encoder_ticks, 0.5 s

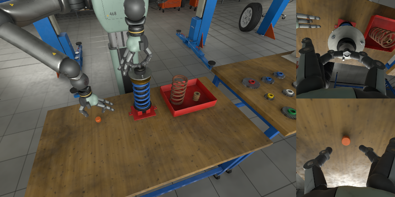R joints 88 50 -122 110 -58 -13 56, 429 -281 76, 0 0 -100, -1 100 0, 71, tips 0 -46 145, 23 103 129, 0 43 147, -23 102 129. L joints 125 8 -115 110 -60 26 108, 446 -4 336, 0 0 -100, -12 99 0, 13, tips 0 19 129, 23 -89 140, 0 -12 131, -23 -79 145. Torso joints 770. Base. Camera 990 -126 686, -67 20 -72, 30 95 -2
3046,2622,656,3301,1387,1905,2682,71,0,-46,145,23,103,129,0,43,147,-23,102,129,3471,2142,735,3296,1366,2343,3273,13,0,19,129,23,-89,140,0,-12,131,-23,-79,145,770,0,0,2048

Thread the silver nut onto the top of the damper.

3045,2621,656,3299,1388,1904,2681,71,0,-45,145,23,102,129,0,44,147,-23,102,129,3540,2111,651,3314,1481,2377,2574,0,0,6,123,23,-89,140,0,9,117,-23,-77,145,771,0,0,2048
